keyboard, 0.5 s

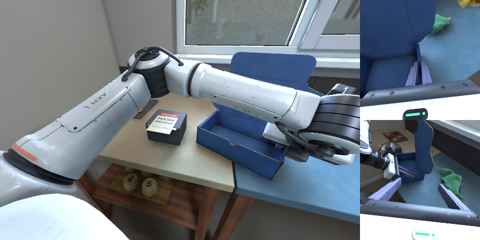R 433 124 171, -39 61 69, 87 0 49, 128. L 316 271 274, 45 70 56, 78 0 -62, 10. Base. Head 34 33. Camera 350, 0 54 84, 100 0 0

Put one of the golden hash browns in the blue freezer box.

L> z64
